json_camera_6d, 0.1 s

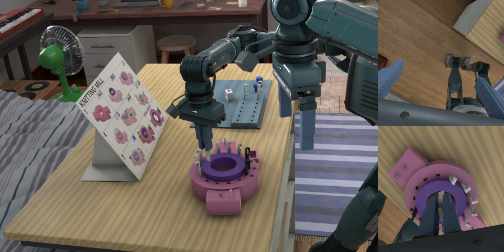R 42 47 1307, 12 87 48, -80 -20 57, 8. L 178 -1 862, 10 88 46, -11 -45 89, 110. Base. Camera 800, -10 -88 -46
{"right": {"position": [0.042, 0.047, 1.307], "rotation": [-0.594, 0.451, -0.666, -0.795, -0.204, 0.571], "gripper": 0.008}, "left": {"position": [0.178, -0.001, 0.862], "rotation": [-0.989, 0.136, -0.052, -0.108, -0.449, 0.887], "gripper": 0.110}, "base": [0.000, 0.000, 0.000]}

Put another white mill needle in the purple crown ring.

{"right": {"position": [0.037, 0.085, 1.309], "rotation": [-0.676, 0.420, -0.605, -0.728, -0.254, 0.637], "gripper": 0.005}, "left": {"position": [0.178, -0.001, 0.862], "rotation": [-0.989, 0.137, -0.052, -0.108, -0.450, 0.886], "gripper": 0.110}, "base": [0.000, 0.000, 0.000]}
